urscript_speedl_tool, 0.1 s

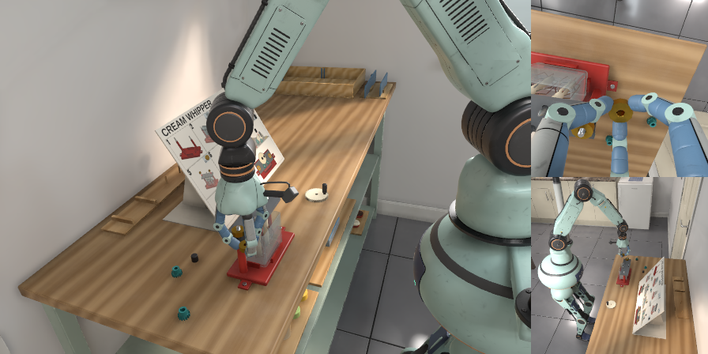R -69 473 594, 1 100 0, -68 0 -73, 21, tips 0 -16 146, 17 10 146, -17 10 146. Base. Camera 1421, -3 49 87, 100 7 0

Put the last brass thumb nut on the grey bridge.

speedl(in_tool([-0.100, -0.164, -0.104, 0.00, 0.00, 0.00]), a=5)
rq_move(243)
set_thumb([0.000, 0.000, 0.000])
set_index([0.000, 0.000, 0.000])
set_middle([0.000, 0.000, 0.000])
set_base([0.000, 0.000, 0.00])
